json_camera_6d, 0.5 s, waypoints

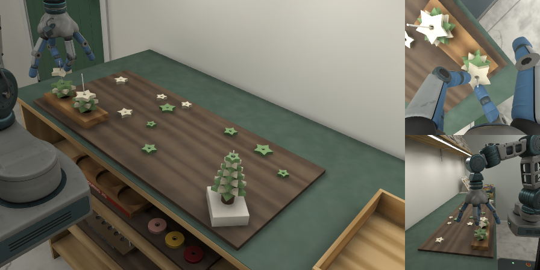R -421 -214 1192, -6 84 54, -74 -40 54, 15, tips 0 -17 157, 98 0 156, 0 17 158, -98 0 156. Base. Camera 639, 6 -84 -54
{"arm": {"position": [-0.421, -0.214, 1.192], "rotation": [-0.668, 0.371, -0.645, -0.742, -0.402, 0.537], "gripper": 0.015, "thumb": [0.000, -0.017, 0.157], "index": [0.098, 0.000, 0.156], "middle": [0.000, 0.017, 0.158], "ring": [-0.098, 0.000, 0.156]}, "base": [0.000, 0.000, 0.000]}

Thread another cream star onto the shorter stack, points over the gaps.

{"arm": {"position": [-0.423, -0.188, 1.209], "rotation": [-0.674, 0.369, -0.640, -0.736, -0.406, 0.541], "gripper": 0.000, "thumb": [0.000, 0.002, 0.146], "index": [0.098, 0.000, 0.156], "middle": [0.000, -0.013, 0.138], "ring": [-0.099, 0.000, 0.155]}, "base": [0.000, 0.000, 0.000]}
